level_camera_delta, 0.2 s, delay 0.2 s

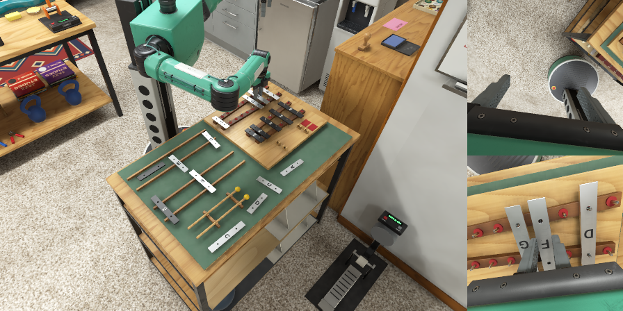R 120 987 1248, 0 100 0, 72 0 69, 23. L 171 744 1655, 0 100 0, -33 0 -94, 110. Base. Camera 1054, 0 76 65, 100 0 0

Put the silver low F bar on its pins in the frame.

R499511500500500500492 L500500500500500500500
